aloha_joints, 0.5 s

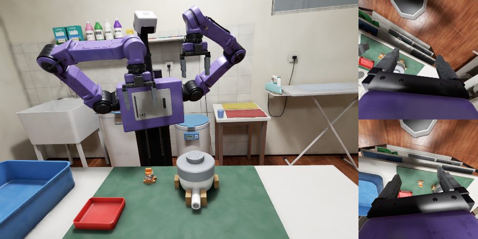R joints 150 31 69 109 -4 -108 103, 355 -66 1099, 0 0 -100, 0 100 0, 94. L joints 155 49 77 108 86 144 -172, 314 179 1191, 0 0 -100, 0 100 0, 94. Torso joints 654. Base. Camera 1092 -99 1281, -92 22 -33, 26 96 -7
[2.705, 0.858, 1.349, 1.892, 1.495, 2.519, -3.010, 1.00, 2.617, 0.535, 1.211, 1.906, -0.074, -1.880, 1.791, 1.00, 0.654, 0.000, 0.000, 0.000]

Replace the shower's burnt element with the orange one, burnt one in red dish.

[2.711, 0.860, 1.355, 1.897, 1.498, 2.523, -3.004, 1.00, 2.625, 0.538, 1.214, 1.915, -0.070, -1.878, 1.796, 1.00, 0.654, 0.055, 0.002, 0.058]
